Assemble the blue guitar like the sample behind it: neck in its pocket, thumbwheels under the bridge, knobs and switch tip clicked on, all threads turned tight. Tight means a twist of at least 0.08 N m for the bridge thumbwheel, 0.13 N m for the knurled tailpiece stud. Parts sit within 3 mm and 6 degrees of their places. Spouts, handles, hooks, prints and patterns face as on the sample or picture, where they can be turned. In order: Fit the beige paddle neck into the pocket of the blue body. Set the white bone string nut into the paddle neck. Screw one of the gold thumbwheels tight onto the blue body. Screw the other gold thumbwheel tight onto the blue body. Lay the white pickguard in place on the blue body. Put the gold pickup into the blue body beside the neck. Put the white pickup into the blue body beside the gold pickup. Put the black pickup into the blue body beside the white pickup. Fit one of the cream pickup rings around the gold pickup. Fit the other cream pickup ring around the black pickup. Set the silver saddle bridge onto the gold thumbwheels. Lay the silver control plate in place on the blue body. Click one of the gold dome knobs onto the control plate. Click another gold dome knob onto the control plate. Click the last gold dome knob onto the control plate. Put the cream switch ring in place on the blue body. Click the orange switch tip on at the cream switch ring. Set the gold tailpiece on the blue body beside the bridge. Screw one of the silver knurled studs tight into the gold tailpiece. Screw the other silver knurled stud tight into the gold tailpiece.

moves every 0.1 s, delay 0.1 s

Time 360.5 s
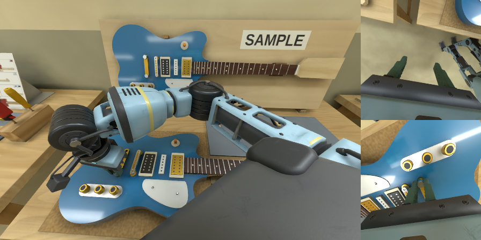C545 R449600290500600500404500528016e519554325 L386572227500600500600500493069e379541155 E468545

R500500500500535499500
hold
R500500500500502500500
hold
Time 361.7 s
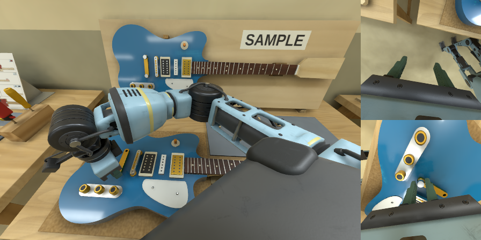C545 R449600290500600500430500571022e518555324 L386572227500600500600500493069e379541155 E468545

R500500500500447500500
R500499500500445500500
R500499500500444500500
R500500500500444500500
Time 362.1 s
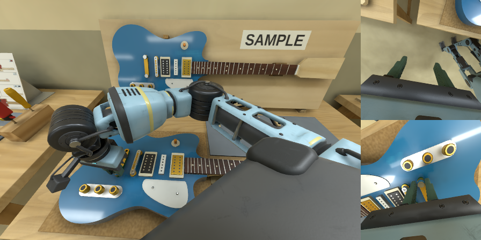C545 R449600290500600500400500506022e518554325 L386572227500600500600500493069e379541155 E468545

R500500500499445500500
R500499500499445500500
R500499500500445500500
R500500500500444501500
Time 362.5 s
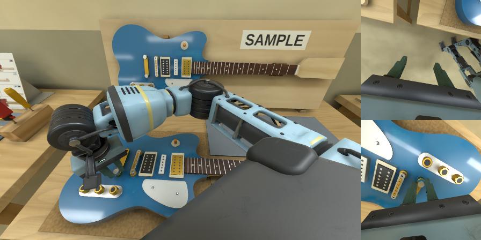C545 R449600290500600500429500430022e518552325 L386572227500600500600500493069e379541155 E468545

R500500500500444501500
R500500500500445500500
R500500500500445500500
R500500500500444500500
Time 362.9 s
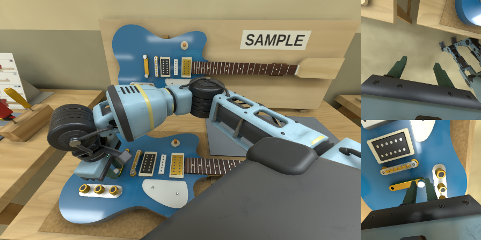C545 R449600290500600500504500400022e518551325 L386572227500600500600500493069e379541154 E468545

R500500500500444500500
R500500500500444500500
R500500500499445500500
R500500500499445500500
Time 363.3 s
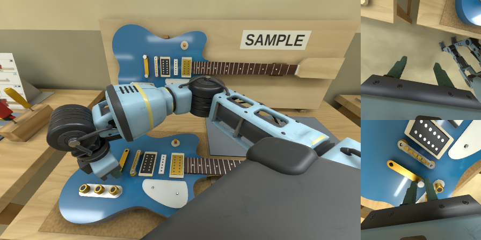C545 R449600290500600500577500436022e518550325 L386572227500600500600500493069e379541155 E468545

R500500500500445500500
R500500500500444501500
R500500500500444500500
R500500501500445500500
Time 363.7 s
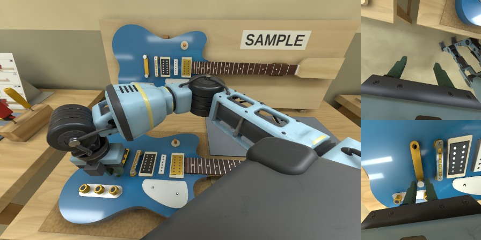C545 R449600290500600500599500514022e519550325 L386572227500600500600500493069e379541155 E468545

R500500500500445500500
R500500500500445500500
R500500500500444500500
R500500500500444500500
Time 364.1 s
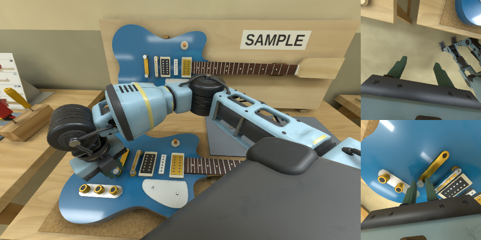C545 R449600290500600500556500583022e519549325 L386572227500600500600500493069e379541155 E468545

R500500500500444500500
R500500500500449500478
R500500500500468500500
hold
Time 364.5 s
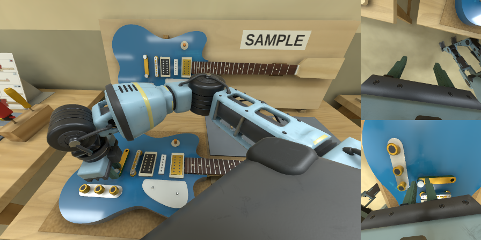C545 R449600290500600500478500598017e518549325 L386572227500600500600500493069e379541155 E468545

hold
R500500500500504500500
R500500500500525500500
R500500500500547500500
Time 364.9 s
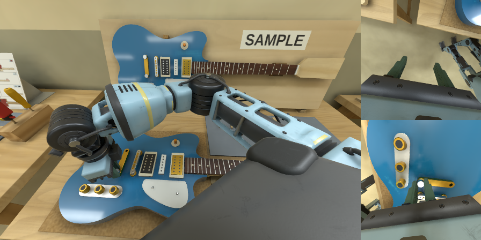C545 R449600290500600500470500596016e518549325 L386572227500600500600500493069e379541155 E468545

R500500500500557500500e500498500
R500500500500559500500
R500500500500559500500
R500500500500559500500
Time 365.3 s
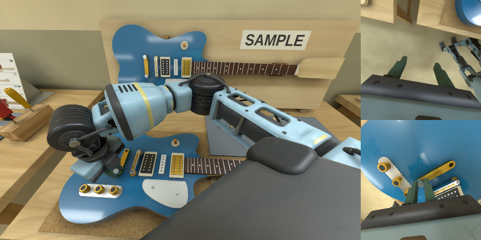C545 R449600290500600500546500589016e519549325 L386572227500600500600500493069e379541155 E468545

R500500500500559500500
R500500500500559500500
R500500501500560500500
R500500501500559500500
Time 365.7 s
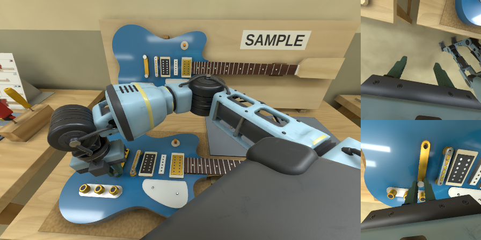C545 R449600290500600500598500520016e519550325 L386572227500600500600500493069e379541155 E468545

R500500501500559499500
R500500501500559499500
R500500500500560500500
R500500500500560500500
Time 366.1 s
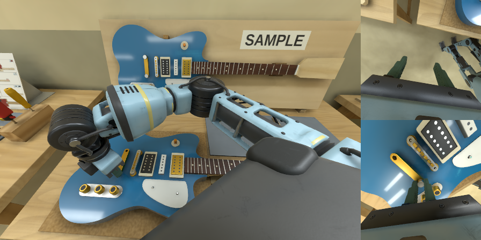C545 R449600290500600500577500436016e519551325 L386572227500600500600500493069e379541155 E468545

R500500500500559499500e500499500
R501500500500559499500
R501500500500559499500
R501500500500559499500
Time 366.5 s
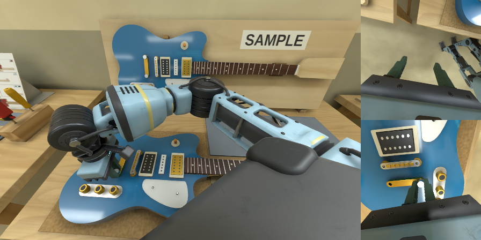C545 R449600290500600500499500400016e519551325 L386572227500600500600500493069e379541155 E468545

R500500500500559500500
R500500500500560500500
R500500500500560499500
R500501500500559499500
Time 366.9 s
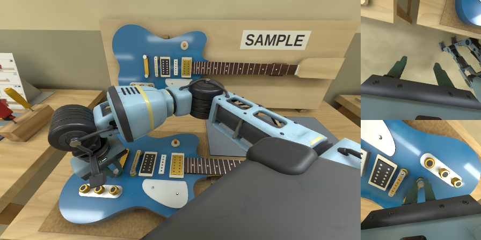C545 R449600290500600500421500438016e519553325 L386572227500600500600500493069e379541155 E468545

R500501500500559500500
R500501500500560500500
R500501500500559499500
R500501500500555499500
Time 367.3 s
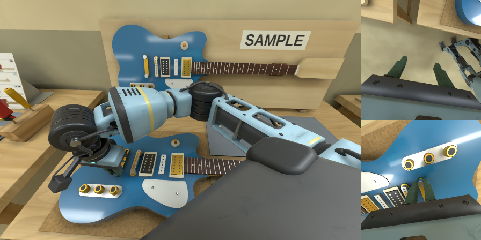C545 R449600290500600500403500523016e519554325 L386572227500600500600500493069e379541155 E468545

R500500500500535500500e500499500
hold
R500500500500502500500
hold
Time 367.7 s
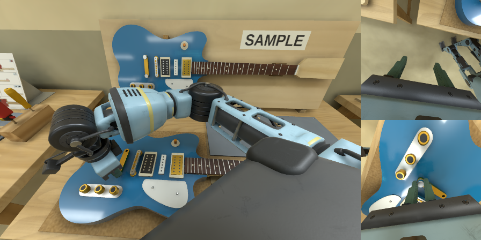C545 R449600290500600500427500569016e519555324 L386572227500600500600500493069e379541155 E468545

hold
R500500500500500500510
R500500500500500500506
hold
hold
